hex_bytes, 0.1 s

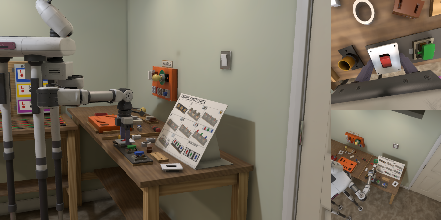R -192 450 1715, 0 100 0, 40 0 -92, 71. Base. Camera 1348, 0 17 99, 100 -1 0

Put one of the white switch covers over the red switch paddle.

7FD8067A08008008006F8800800800
